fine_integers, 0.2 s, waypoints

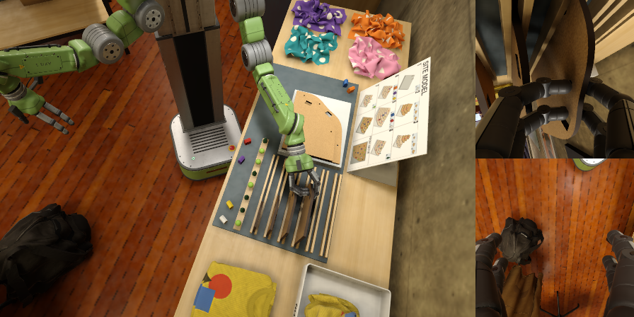R 267 -549 222, 0 0 -100, 54 84 0, 126, tips 18 -74 147, 18 74 147, -18 74 147, -18 -74 147. L 727 221 102, 84 -2 -54, 21 93 29, 0, tips 18 26 144, 18 10 127, -18 9 128, -18 25 148. Base. Camera 943 -100 1028, -41 14 -90, 29 96 1
26737,-54896,22223,-8770,-30139,23,12610,1843,-7383,14668,1842,7364,14674,-1842,7364,14674,-1842,-7364,14674,72740,22109,10245,4048,21136,1950,0,1818,2567,14440,1842,1008,12741,-1842,950,12788,-1842,2464,14751,0,0,0

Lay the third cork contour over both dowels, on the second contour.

26775,-54933,22199,-8769,-30135,21,12610,1842,-7381,14669,1842,7362,14674,-1842,7362,14674,-1842,-7362,14674,72710,21967,10074,3968,21198,1817,0,1756,548,13877,1842,1812,12344,-1842,1779,12188,-1842,1462,14459,-7,-12,-3
